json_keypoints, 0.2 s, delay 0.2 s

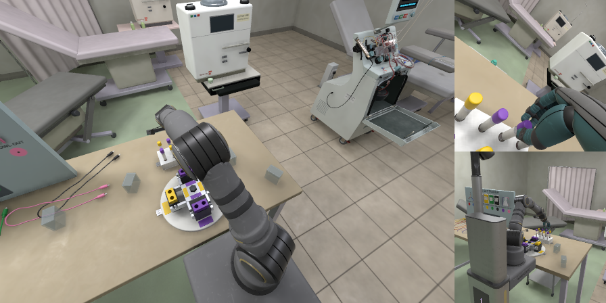R 621 55 113, 0 0 -100, 95 -30 1, 10, tips 13 29 104, 18 51 105, 3 51 105. Base. Camera 9 123 672, 58 -30 -76, -46 -89 0
{"arm": {"points": [620.8, 55.4, 233.1, 607.2, 59.6, 113.1, 635.5, 50.6, 113.2], "thumb": [12.7, 29.2, 104.3], "index": [18.1, 51.4, 105.2], "middle": [3.2, 51.5, 104.9]}, "base": [0.0, 0.0, 0.000]}

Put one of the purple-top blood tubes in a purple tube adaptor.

{"arm": {"points": [616.1, 56.1, 314.0, 606.3, 59.5, 194.0, 625.2, 53.0, 193.9], "thumb": [13.6, 37.7, 101.5], "index": [17.5, 44.4, 103.2], "middle": [3.2, 48.4, 103.9]}, "base": [0.2, -0.2, 0.000]}
